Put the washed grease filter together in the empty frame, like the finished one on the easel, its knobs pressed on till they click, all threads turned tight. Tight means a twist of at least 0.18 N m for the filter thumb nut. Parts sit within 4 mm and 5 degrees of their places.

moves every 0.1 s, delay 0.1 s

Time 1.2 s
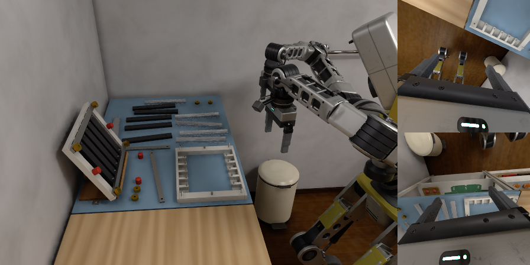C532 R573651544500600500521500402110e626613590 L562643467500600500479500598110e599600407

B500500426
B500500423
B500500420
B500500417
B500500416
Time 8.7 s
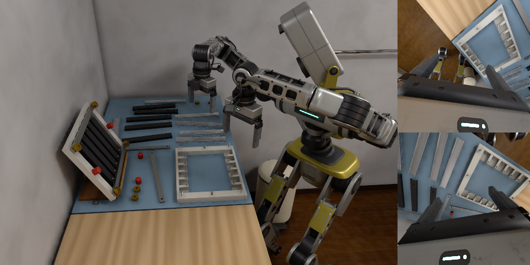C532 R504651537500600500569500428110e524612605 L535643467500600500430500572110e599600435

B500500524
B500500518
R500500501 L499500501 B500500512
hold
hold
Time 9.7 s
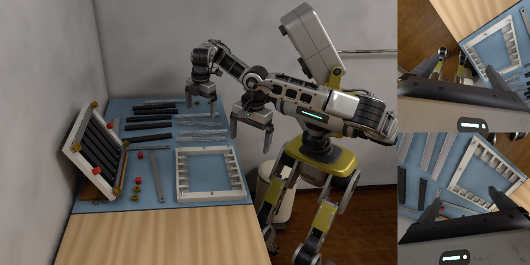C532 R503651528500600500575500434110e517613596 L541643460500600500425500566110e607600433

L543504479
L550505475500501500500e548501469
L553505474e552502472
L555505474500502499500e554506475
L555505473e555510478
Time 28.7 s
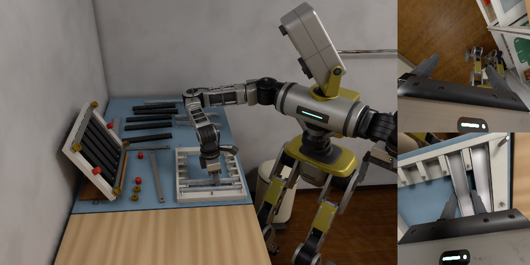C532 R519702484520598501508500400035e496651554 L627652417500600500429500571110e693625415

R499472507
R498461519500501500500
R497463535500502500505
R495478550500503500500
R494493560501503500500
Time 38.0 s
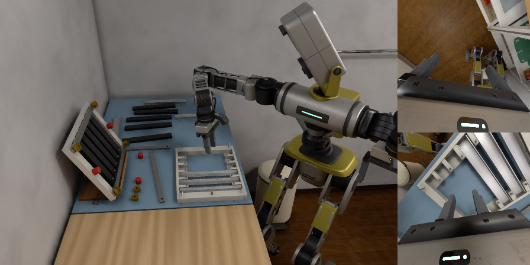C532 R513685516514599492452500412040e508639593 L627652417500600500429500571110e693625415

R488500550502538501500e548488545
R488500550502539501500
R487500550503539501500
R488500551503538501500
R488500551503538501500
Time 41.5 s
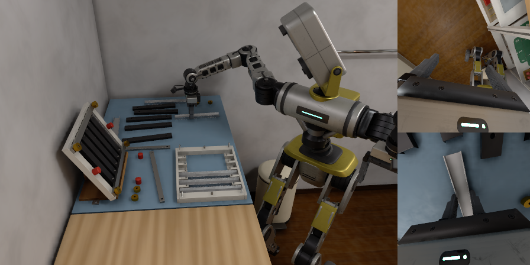C532 R491703611500600500488500599029e560628623 L627652417500600500429500571110e693625415

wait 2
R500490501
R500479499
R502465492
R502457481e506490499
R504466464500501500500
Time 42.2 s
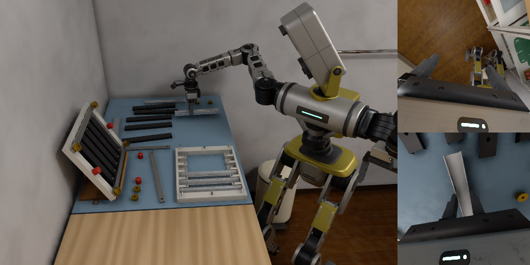C532 R492695610500600500488500599029e561625623 L627652417500600500429500571110e693625415

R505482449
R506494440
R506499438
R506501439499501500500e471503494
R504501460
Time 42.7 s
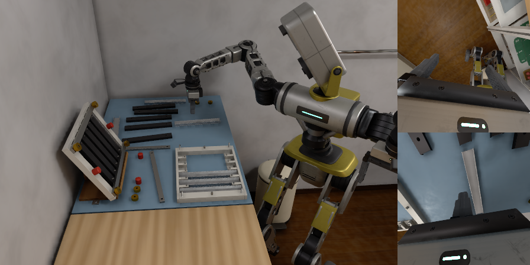C532 R494685584500600501488499599000e556621621 L627652417500600500429500571110e693625415

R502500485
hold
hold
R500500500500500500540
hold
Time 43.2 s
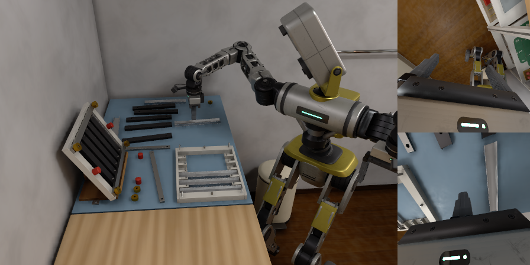C532 R495685574500600500489500599000e550622620 L627652417500600500429500571110e693625415

hold
hold
hold
R499500506
R498500516500499500500
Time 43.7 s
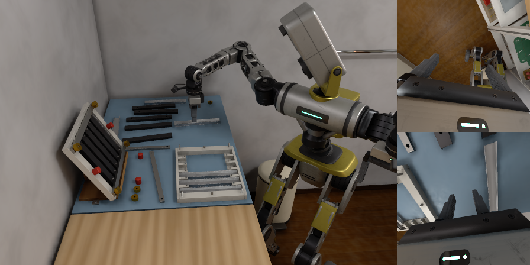C532 R496685573500600500489500599040e550622620 L627652417500600500429500571110e693625415

R495501530500498500500
R493501543500497500500
R493501544
R495501534500498500500
R497501520
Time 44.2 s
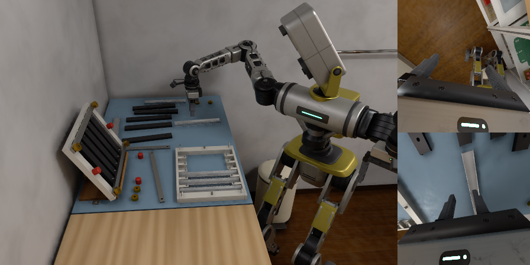C532 R493685590500600500486500599040e558621621 L627652417500600500429500571110e693625415

R499500508e502503501
hold
hold
R500502500
R500509500
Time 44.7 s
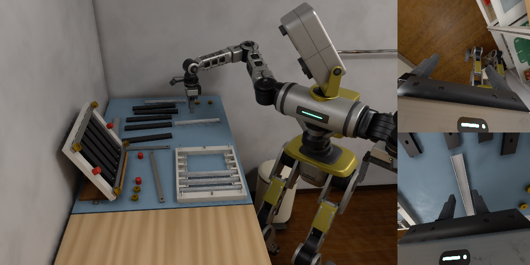C532 R492686595500600500485500599040e559622622 L627652417500600500429500571110e693625415

R500519500
R500529499
R500535500
R500531500e493508500
R500522500e494508500
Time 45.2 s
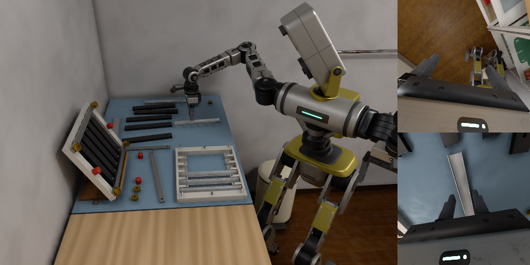C532 R492697595500600500485500599040e557624622 L627652417500600500429500571110e693625415

R500511500500500500500
hold
hold
R500500500500500500460
hold
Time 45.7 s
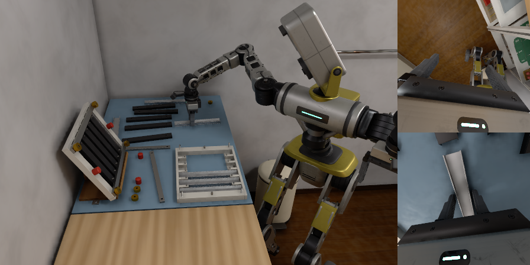C532 R492703595500600500485500599040e555626622 L627652417500600500429500571110e693625415

R500500500
hold
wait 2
R500491500
R500480499
R501466493
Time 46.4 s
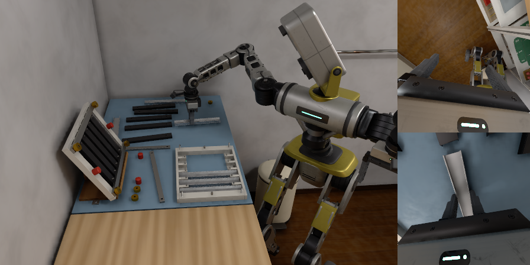C532 R492701595500600500485500599029e556625622 L627652417500600500429500571110e693625415

R502458483e502493499
R504466466500501500500e494496498
R505481450e482498496
R506493442500501499500e470502493
R507498440500502499500
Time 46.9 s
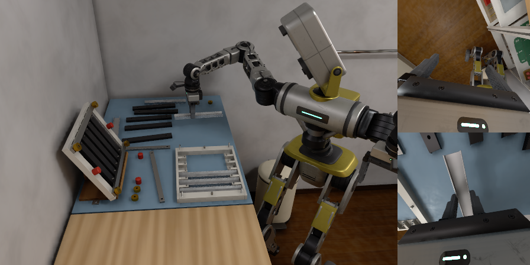C532 R494685578500600500486500599029e554622621 L627652417500600500429500571110e693625415

R507500440
R507500440
R507500440499501500500
R507501440499502500500
R507501440500502500500
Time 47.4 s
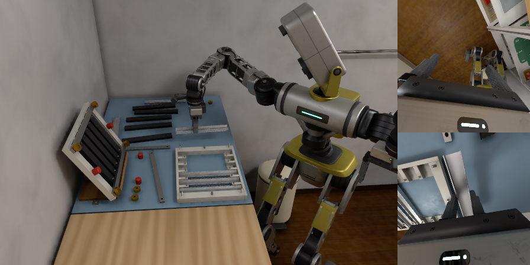C532 R498685546500600500488500599029e531626613 L627652417500600500429500571110e693625415

R507500440500502500500
R506500440
R506502441500502500500
R506510446e469527446
R506520455499501500500
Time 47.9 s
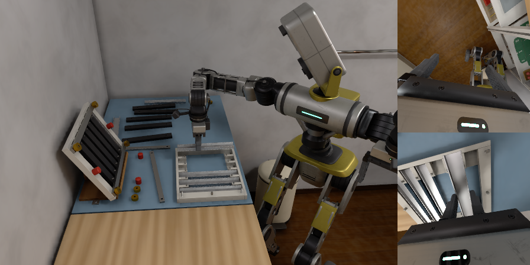C532 R501686515500600501492499600029e505643588 L627652417500600500429500571110e693625415

R504524473
R502522489
R500513498
hold
R500500500
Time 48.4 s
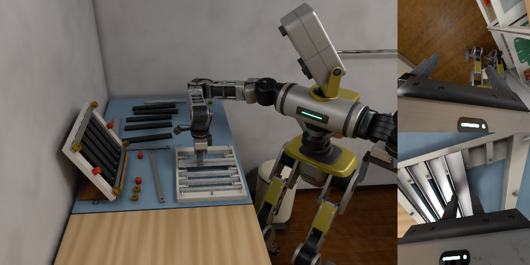C532 R502696505500600500492500600029e500650576 L627652417500600500429500571110e693626415

hold
R500500500
R500502500
R500504500
R500505500
R500505500
R500505500
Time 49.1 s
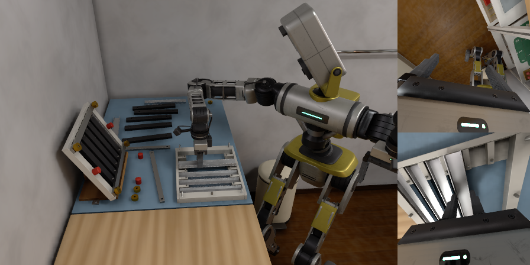C532 R502697505500600500492500600029e500650576 L627652417500600500429500571110e693626415

R500505500
R500505500
R500506500
R500506500
R500505500
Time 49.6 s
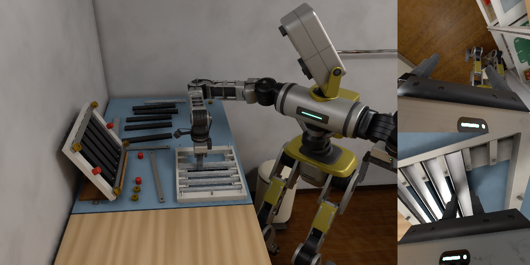C532 R502700505500600500492500600029e501651577 L627652417500600500429500571110e693626415

R500505500
R500505500
hold
hold
R500501500500500500510
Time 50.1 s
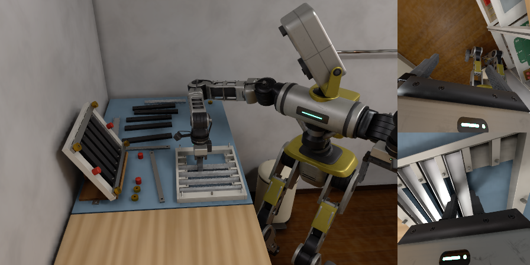C532 R502702505500600500492500600029e501651577 L627652417500600500429500571110e693626415

R500501500500500500506
hold
hold
R500498500
R500489500
R500477502500501500500
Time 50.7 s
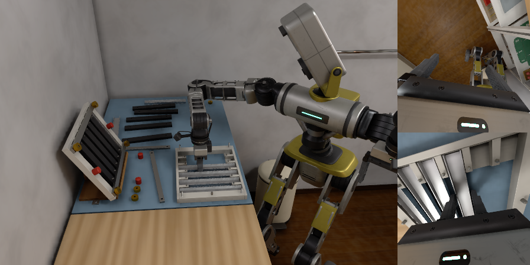C532 R502702505500600500492500600035e501651577 L627652417500600500429500571110e693626415

R497465512500507500500
R493459526500516499505
R489470544500527498500
R486487557500535498500
R484497562499538497500
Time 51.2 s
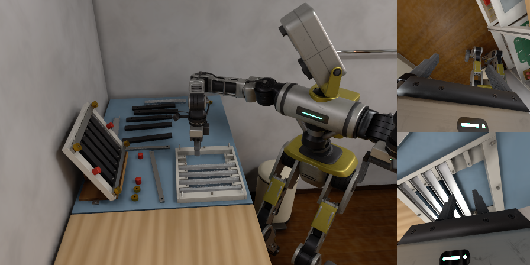C532 R500686515501600500515500599040e504644587 L627652417500600500429500571110e693626415

R483499563499539497500
R483500563499539498500
R483500563499539498500e548475534
R483500563499539498500
R483500563498539499500
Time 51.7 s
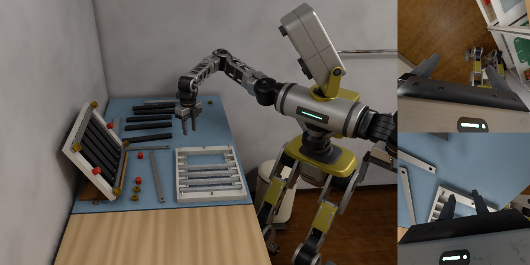C532 R491685549504600495576500565040e529627611 L627652417500600500429500571110e693625415

R483500563498539500500
R482499563498539500500e531492511
R482500563498539499500e522496507
R482500563498539500500e517497505
R482500563498539501500e512498503
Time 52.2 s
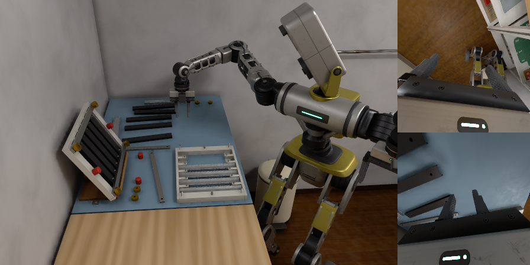C532 R482685582500599489600500497040e547621619 L627652417500600500429500571110e693625415

R482500563498539501500e506500502
R482500564499539501500e499500500
R481500563499538501500e495502499
R481500563499538502500e490505498
R481500563499539502500e485506496
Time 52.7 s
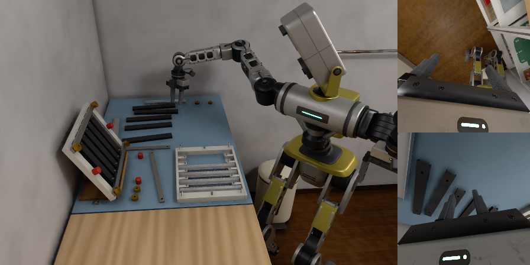C532 R472685617490599489573500431040e549621619 L627652417500600500429500571110e693625415

R482500563500538502500e479508494
R483500559500535502500e474512492
R486500546500527502500
R490501530500519501500
R494501515501510501500
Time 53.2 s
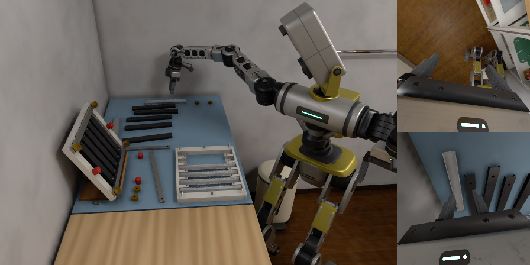C532 R464685648481598496517499401040e538626616 L627652417500600500429500571110e693625415

hold
hold
hold
R500509500
R500519500
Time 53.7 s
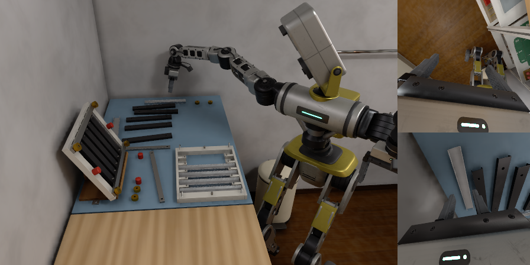C532 R462685652480598499508500400040e535628615 L627652417500600500429500571110e693625415

R499530500
R499534500
R500531501
R500522500
R500511500
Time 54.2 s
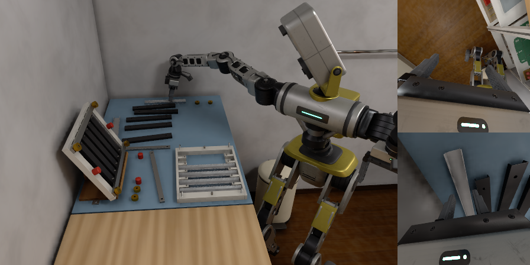C532 R462700652480598498508500400040e533633615 L627652417500600500429500571110e693625415

R500504500
hold
R500500500500500500460
hold
hold
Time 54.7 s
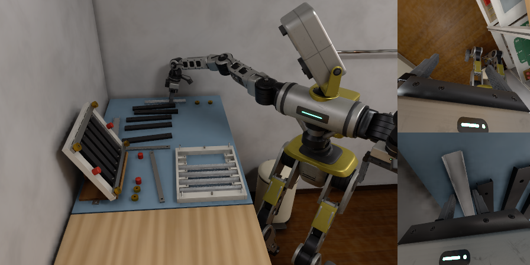C532 R462703652480598499508500400038e533635615 L627652417500600500429500571110e693625415

hold
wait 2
R500490500
R500478499500499500500
R503465492500495500500
R505457482500489500500e518479507
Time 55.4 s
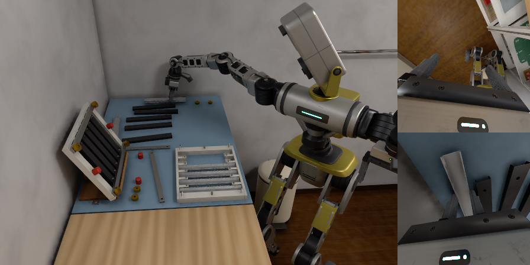C532 R462698652480598498508500400029e533633615 L627652417500600500429500571110e693625415

R510466465500478500500
R514482450499468500500
R516494442499462500500
R516498440499461500500
R517501440499462500500e515497504
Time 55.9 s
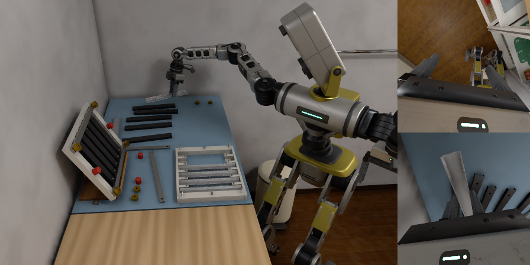C532 R468684632483598491550501414029e547623619 L627652417500600500429500571110e693625415

R517501440499462499500e510502503
R517501440499461499500e505503502
R517501441500461500500e500503501
R518501441499462500500e497503500
R518500441499462500500e490504498
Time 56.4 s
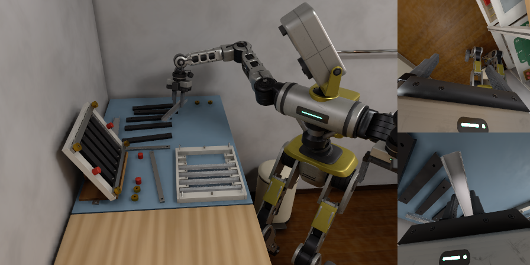C532 R476684601493598482595501467029e551622620 L627652417500600500429500571110e693625415

R517500442499462499500e485506497
R517500443499462499500
R517501443499462500500
R518501443500462500500
R517500443500462500500
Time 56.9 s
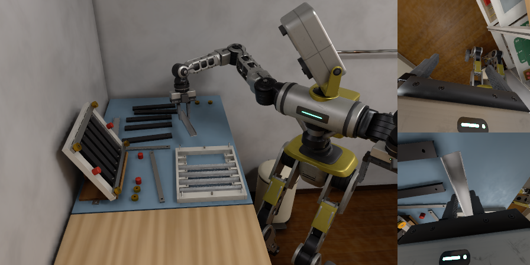C532 R486685570507598482593500537029e543625618 L627652417500600500429500571110e693625415

R517500444500463500500e461514481
R517500444499463499500e459519478
R516500444499462499500e455520469
R516500445500462500500e454522462
R516502446500463500500
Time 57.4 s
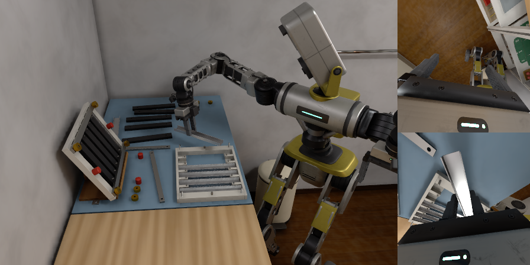C532 R495685540518598491547500588029e522632607 L627652417500600500429500571110e693625415

R514509450499467500500
R512519457499472500500
R507524474500482500500
R503522489500493500500
R500514498
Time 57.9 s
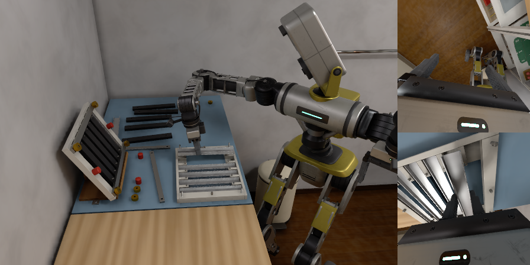C532 R501691516520598502493499600029e504644586 L627652417500600500429500571110e693625415

R500505500500500500500
hold
hold
R500501501
R500503500
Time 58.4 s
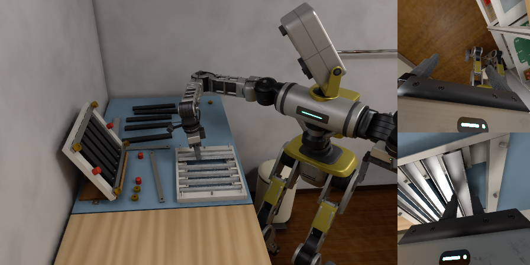C532 R502695516520598502492500600029e504645585 L627652417500600500429500571110e693625415

R500504500
R500505500
R500505500
R500505500
R500505500
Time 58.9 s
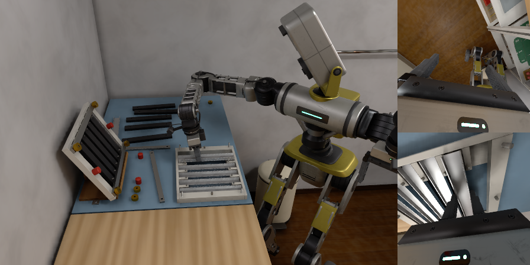C532 R501698516520598502492500600029e504645585 L627652417500600500429500571110e693625415

R500506500
R500506500
R500505500
R500505500
R500505500
